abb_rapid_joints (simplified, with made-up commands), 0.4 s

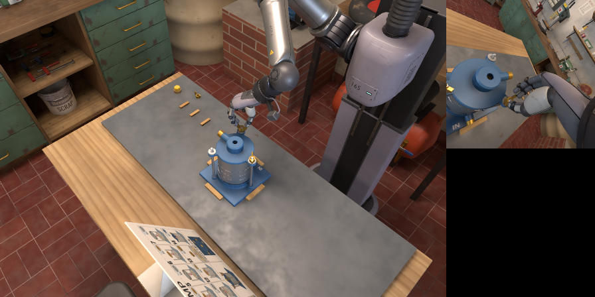R joints 146 30 38 115 -85 -81 125, 468 -165 1052, 1 -1 -100, 49 -87 1, 17, tips 13 24 105, 20 54 105, 5 54 107, -8 34 56. Torso joints 782. Base. Camera 937 292 1755, -41 -47 -78, -73 68 -3
MoveAbsJ [145.6,30.0,38.5,115.3,-84.7,-80.8,125.4], v10, fine, tool0;
g_MoveTo 17.1;
Set_thumb [13.5,24.0,104.6];
Set_index [20.1,53.6,105.1];
Set_middle [5.1,53.6,106.9];
Set_ring [-8.4,33.9,55.7];
Set_torso [781.7];
Set_base [0.0,0.0,0.0];

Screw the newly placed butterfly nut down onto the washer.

MoveAbsJ [151.7,46.6,35.8,125.7,-99.2,-63.5,90.5], v200, fine, tool0;
g_MoveTo 18.6;
Set_thumb [13.5,25.0,104.6];
Set_index [20.1,53.7,105.1];
Set_middle [5.2,55.6,106.1];
Set_ring [-8.4,33.9,55.8];
Set_base [0.1,-0.1,0.0];
